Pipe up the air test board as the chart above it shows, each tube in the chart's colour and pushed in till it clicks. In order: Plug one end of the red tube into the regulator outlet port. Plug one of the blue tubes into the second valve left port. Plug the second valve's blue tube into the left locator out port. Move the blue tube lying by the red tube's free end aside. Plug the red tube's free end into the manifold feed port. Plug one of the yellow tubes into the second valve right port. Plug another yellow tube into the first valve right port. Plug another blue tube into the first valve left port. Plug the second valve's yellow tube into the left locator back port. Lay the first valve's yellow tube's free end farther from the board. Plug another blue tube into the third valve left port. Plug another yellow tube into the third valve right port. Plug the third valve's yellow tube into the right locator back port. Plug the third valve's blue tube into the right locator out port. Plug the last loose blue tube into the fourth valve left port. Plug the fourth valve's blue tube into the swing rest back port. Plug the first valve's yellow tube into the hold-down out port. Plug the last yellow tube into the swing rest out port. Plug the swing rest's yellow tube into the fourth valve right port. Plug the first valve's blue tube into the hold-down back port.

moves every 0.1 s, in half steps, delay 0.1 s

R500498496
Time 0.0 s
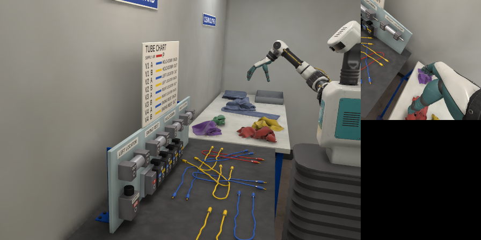C515 R621566735500600500404500528096t515488623i521606624m504606625r487607622l472604602e687558677

Rm500498500
Ri498500500m500481499r500489501l500498501
Ri496500500m500456485r500458494l502476507
Ri495500500m502445462r502437467l506446496
Rm502459456r503449447l507439468
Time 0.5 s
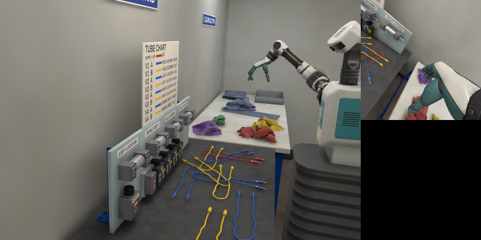C515 R621566735500600500404500528076t515488623i517605624m505553599r488550603l476563606e687558677

Ri498500500m502482469r502477457l505461455
Rl501489465
Rm500499494r500500496l500501484
Rm500500495r500500498
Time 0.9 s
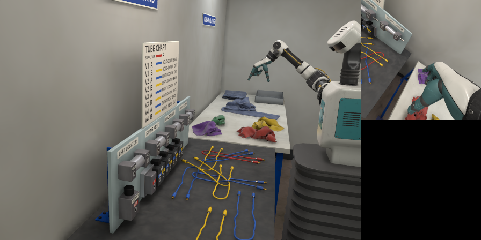C515 R621566735500600500404500528072t515488623i516605624m506543578r490540571l478539563e687558677

R502492496r500501495l501500497e495502502
R502476495r500501496e482504505
R502458495r500500498e471498506
R498448495r500500499e455494508
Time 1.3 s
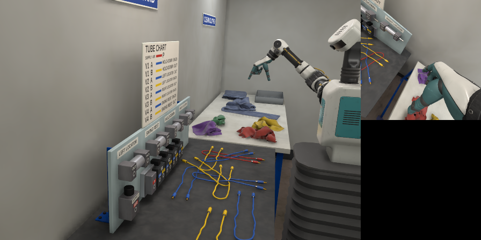C515 R621562735500600500404500528072t515488623i515605624m506543574r490540567l479539560e684558677

R497448497e458482505
R497456497e487464501
R499470497e507462499
Re507480499
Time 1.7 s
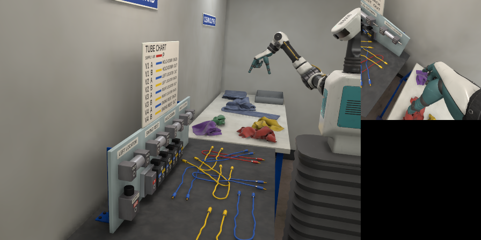C515 R621553735500600500404500528072t515488623i515605624m506543574r490540566l479539560e681552678

hold
hold
hold
hold
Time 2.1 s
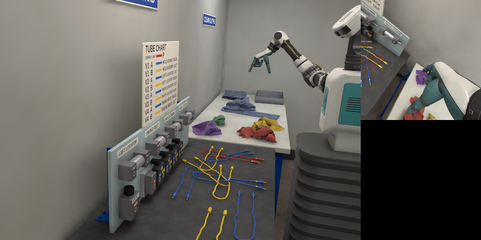C515 R621553736500600500404500528072t515488623i515605624m506543574r490540566l479539560e681552678

R487522481495490496500t500503501i500497501
R473548463492480490500t500512501i500489501
R456578447487470485500i500489501
R449592437485464484500t500512500i500487497
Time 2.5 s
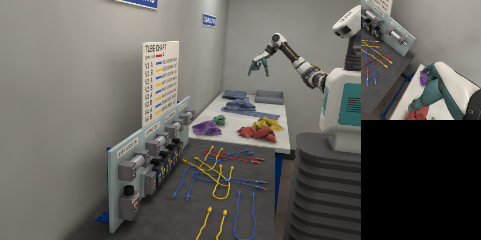C515 R617562730506600495402507516057t515498625i516595625m506543574r490540566l479539560e679555678

R449604429482462485500t500509496i500487489
R452602426482462485500t500511489i500486483
R458600424483462488500t501512483i501489486
R459602422483462490500t501509486i501490493
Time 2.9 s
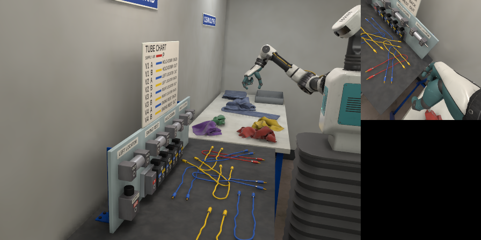C515 R607583716518597487402517488034t516512614i516578609m506543574r490540566l479539560e674564677

R466602421484464493500t501512492i501490499
R468600420483464494500t500510497i501490500
R473600415485466495500t501512499i501495500
R475600414485466495500t500504500i500498499
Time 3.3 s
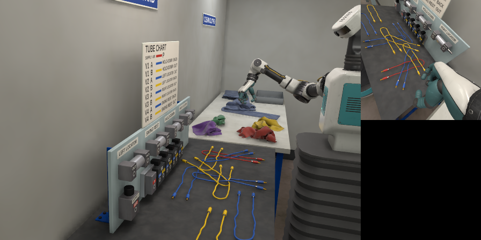C515 R601604700527594481409519463015t517525606i517567608m506543574r490540566l479539560e669577674

R480598414486468498500t500505498i501491496m500500498r500500498l500501498
R482598413485470500500t500499500i500498500m500500501r501500500l500501500
R487596413484470502500t501501500m500500501r500500501
R490596410484472502500t501503499i501497499m500500501r500500501l501500500
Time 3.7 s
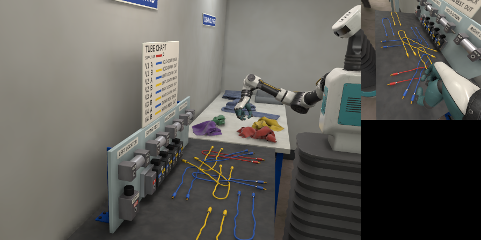C515 R597627681533592478421514440010t517528606i518564607m506543574r490540566l479539560e666590668

R494596407485472504500t501512495i502488494m500500497r500500497l500500497
R496594406487472505500t500500501i500501501m500501500r499500500l500499500
R498596407486474507500t500497502i499506503r500500501l500500501
R500594412487476505500m500500502
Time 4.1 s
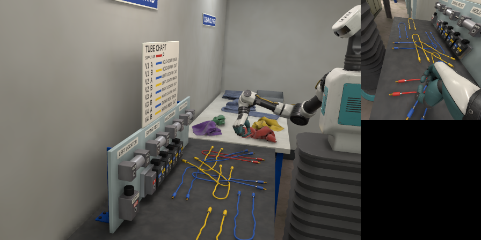C515 R596644665534591475432506427006t518532606i518562607m506544573r490540566l479539559e663604658

R501582435489484504500
R501564459494490504500
R503542479
R502522490
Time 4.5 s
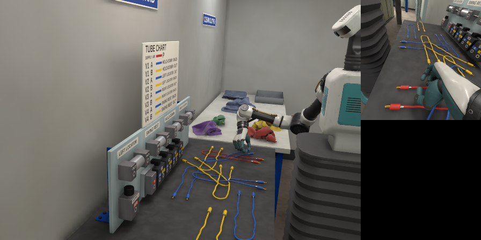C515 R597658655534590473439500421010t518530606i518565608m506543574r490540566l479539560e661612649

R502506496
R501500498
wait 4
R502494496
hold
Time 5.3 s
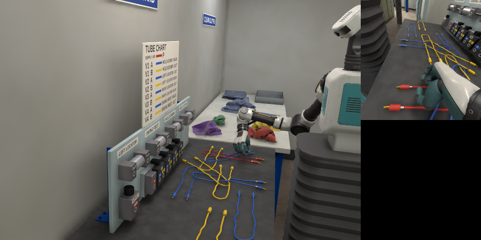C515 R597660655534590473438500421010t518529606i518565608m506543574r490540566l479539560e661613649

hold
hold
R509510489500498500500
R517526481498496499500
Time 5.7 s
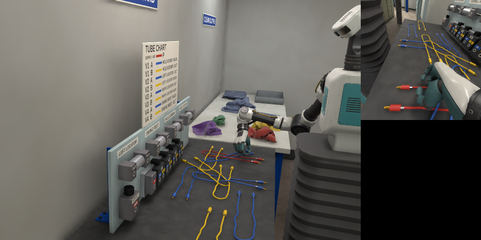C515 R598661654535590474439500421010t518529606i518565608m506543574r490540566l479539560e662613649

R521542477498496499500
R520546480500496500500
R513538486
R505524494
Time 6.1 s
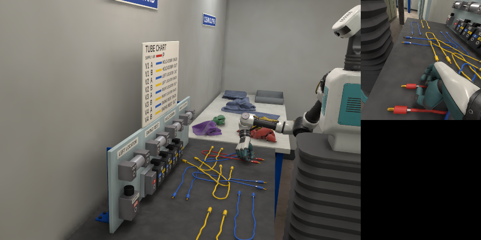C515 R601669651535590474441500419010t518529606i518565608m506543574r490540566l479539560e664616645

R502510496
R501502498
hold
hold
hold
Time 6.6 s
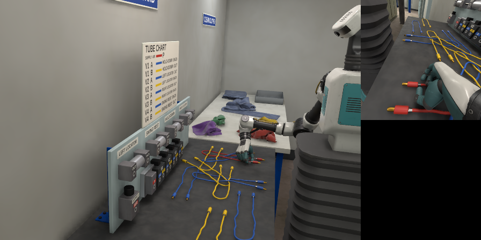C515 R601670651535590474441500419010t518529606i518565608m506543574r490540566l479539560e663617644

R501494498t499500500
R501492498t499505500i500495500
Rt500505500
Ri500495500
Ri501495500
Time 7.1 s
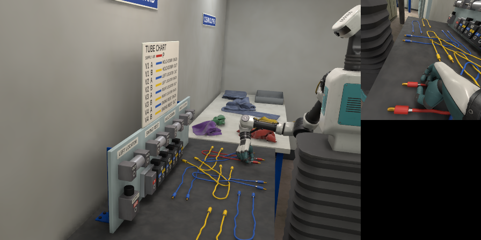C515 R601670651535590474441500419003t517534606i518561608m506543574r490540566l479539560e664616645

R499496497t500501500i501495500
Rt500501500i501495500
Rt500503500i500495500
Rt500503500i500495499
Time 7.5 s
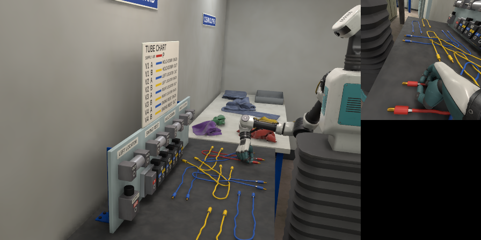C515 R601670651535590474441500419000t517535606i519555608m506543574r490540566l479539560e663616645

Rt500499500i501494499
Rt500504497i501494496r500500499
Rt502515491i503486490m500500498r500500497l500500498
Rt503525484i505480483m500500497
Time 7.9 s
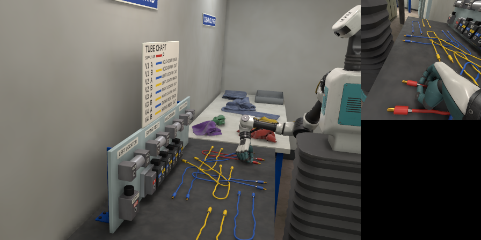C515 R601670651535590474441500419000t518535606i519552608m506543574r490540565l479539559e663616645

R501496498t504526482i506478481m500500497r500500497l501500497
R501488498m500500497r500500497
R501480498t504526481i506477480m500500497r500500497l501501498
R501464498m500500497r500500497l500500498
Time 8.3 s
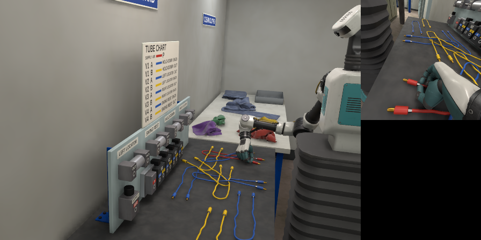C515 R601669651535590474441500419000t518536607i519552609m506543570r490540562l479539556e664616645

R502454496m500500497r500500497l500500498
R501460498
R501474498t504527480i506476479m500500497r500501497l500501498
hold
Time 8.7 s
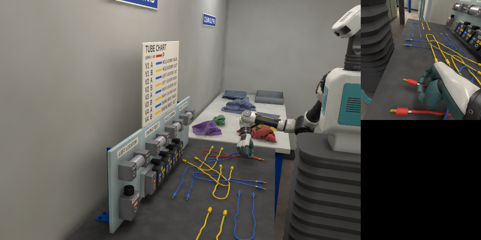C515 R601661651535590474441500419000t517537607i519553609m506543566r491540559l479540554e666614648

hold
Rm500501498r499501499l500501498
R499496497
hold
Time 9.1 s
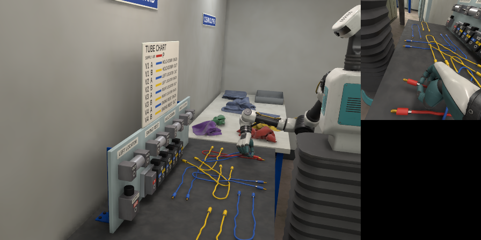C515 R601661651535590474441500419000t517537607i519553609m506544563r490541557l478541551e666614648

R498490490500504500500i506475478m500501499r500502499
R494478480500512500500
R492464465502524501500
R491450452502532501500
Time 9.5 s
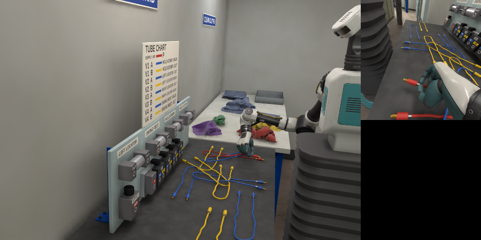C515 R600658647533590472435500424000t517537607i519553609m506545563r490543556l478542551e670613650

R493440444502538501500
R492436441501540503500
R493442448499534502500
R495452458499526502500
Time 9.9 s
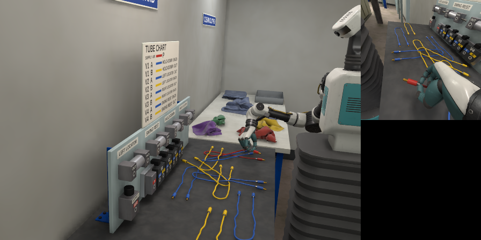C515 R598645636524591465417500445000t517537607i519553609m506545563r490543556l478542551e683607655

R496466470500518500500
R498480481500512500500
R498490490
hold
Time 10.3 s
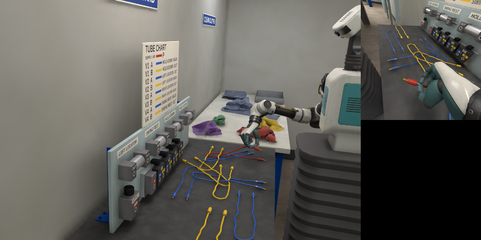C515 R598642633521591463413500451000t517537607i519553609m506545563r490543556l478542551e687603657

R499496497
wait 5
R498498499
hold
hold
R499498497
hold
hold
R499498497 B499503503
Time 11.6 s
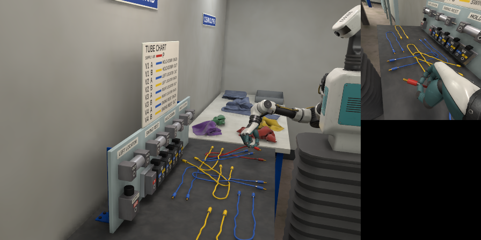C515 R597642633521591463413500451000t517537607i519553609m506545563r490543556l478542551e687603657

B498512512
B496524525
B493535538
B490545548
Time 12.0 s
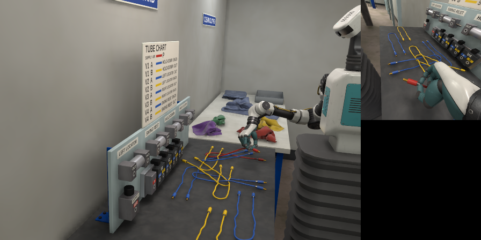C515 R591642620523591464416500445000t517537607i519553609m506545563r490543556l478542551e679604649

B488552555
B488554558
B488553557
B489549553
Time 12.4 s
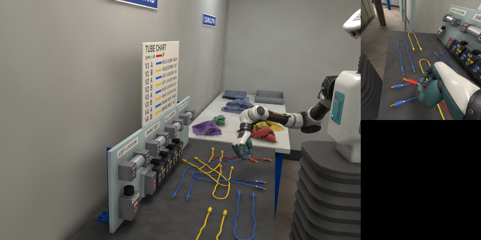C515 R580641583529591469427500432000t518537607i519553609m506545563r490543556l478542551e661603628

B490543546
B493533536
B496522524
B499510511
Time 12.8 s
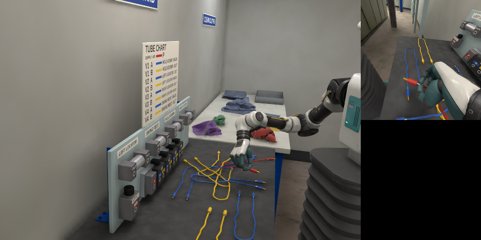C515 R577641559532591473435500424000t518537607i519553609m506545563r490543556l478542551e652603613

B503509511
B510518523
B517531540
B522543553
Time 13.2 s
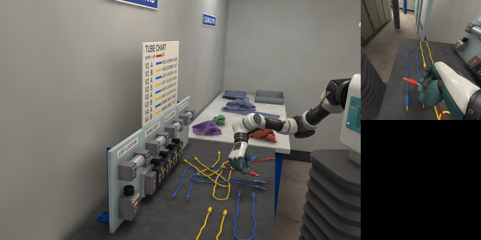C515 R571642548534591474440499420000t518537607i519553609m506545563r490543556l478542551e642604604

B525551562
B527554566
B526551564
B522545556
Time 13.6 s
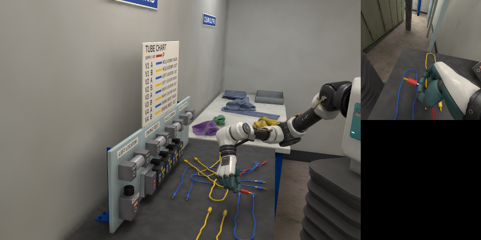C515 R553642498539591483458501409000t518537607i519553609m506545563r490543556l478542551e615604575

B518536546
B512523531
B505510513
hold
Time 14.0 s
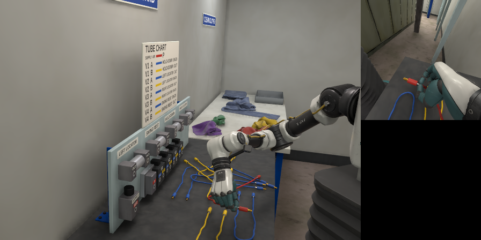C515 R550642482540591486465501406000t518537607i519553609m506545563r490543556l478542551e603602560

hold
hold
hold
hold
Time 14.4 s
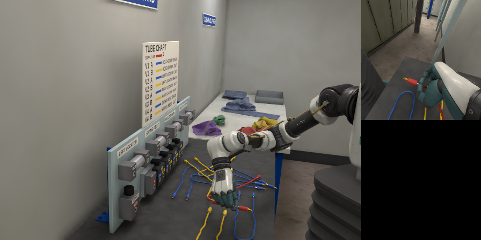C515 R551642484540591485464500407000t518537607i519553609m506545563r490543556l478542551e604603559

hold
hold
hold
hold
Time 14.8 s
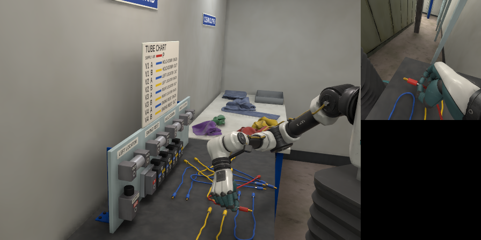C515 R551642483540591485464500407000t518537607i519553609m506545563r490543556l478542551e604603559

hold
hold
hold
R487500494503512499500
R473504492505526498500
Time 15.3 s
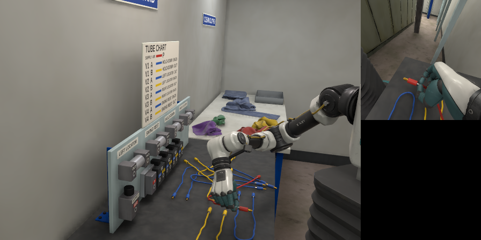C515 R551642483540591485464500407000t518537607i519553609m506545563r490543556l478542551e604604559

R458506492507538499500
R451508493508546497500
R448508494506552496500
R450508495506554496500
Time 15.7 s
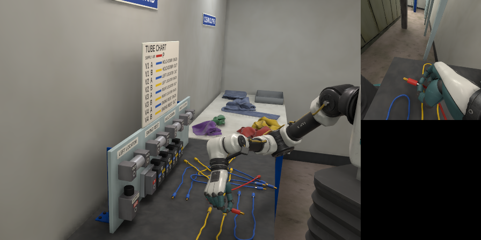C515 R541644482536590477436506423000t518537607i519553609m506545563r490543556l478542551e605609554

R451506497505552498500
R452506500505554498500
R453506503503554497500
R456506504503554497500
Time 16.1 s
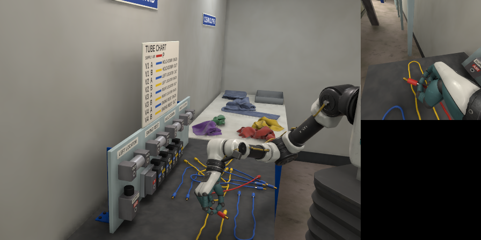C515 R530645482528590468413510451000t518537607i519553609m506545563r490543556l478542551e607615547

R457506507502552496500
R459506508502552496500
R460504510502552496500
R465504510502554495500
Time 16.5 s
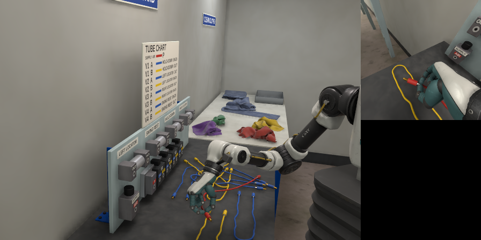C515 R523647483519590461403512481000t518537607i519553609m506545563r490543556l478542551e608621539

R466506511501554494500
R466504511500554496500
R470504513500552496500
R473504512500552496500
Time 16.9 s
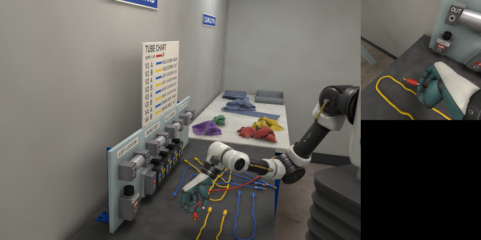C515 R515648486507589456403517517000t517537607i519553609m506545563r490543556l478542551e608625529

R473504512498554495500
R474504510498554495500
R474504510498552495500
R476504509498552495500
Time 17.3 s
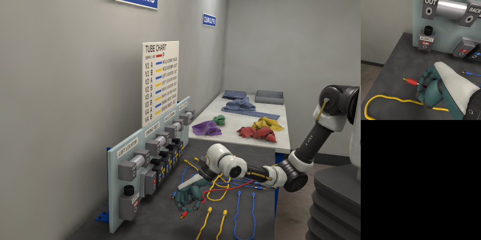C515 R509649488494589454416521551000t517537607i519553609m506545563r490543556l478542551e606628518

R476504509498552495500
R477504507497554497500
R475504506497554497500
R478504505497552497500
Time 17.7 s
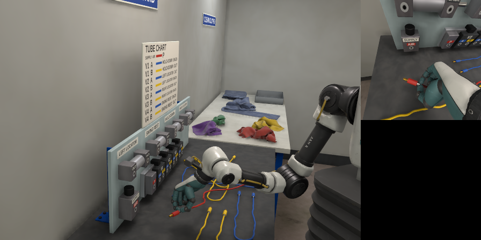C515 R502651491479588457444525579000t517537607i519553609m506545563r490543556l478542551e602628508

R480502504497552497500
R481502502495552498500
R483502499495552498500
R485502500495552498500
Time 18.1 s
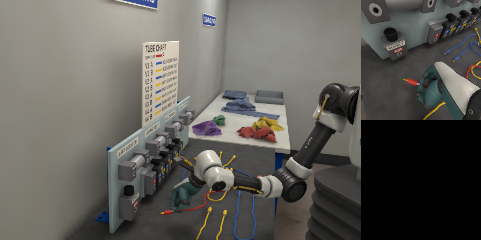C515 R498652492468587463472529592000t517537607i519553609m506545563r490543556l478542551e596626500

R487502499495554498500
R486502498496554500500
R481504498496552500500
R473504501497550501500
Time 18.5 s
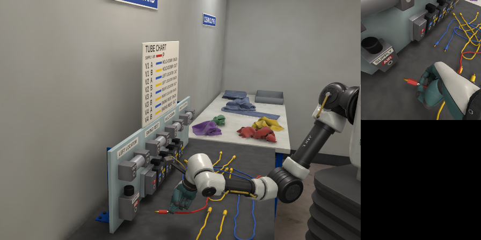C515 R494653492457586474507533594000t517537607i519553609m506545563r490543556l478542551e590622493

R466506507498542499500
R464508508498530499500
R472504509499516502500
R482500505499506502500
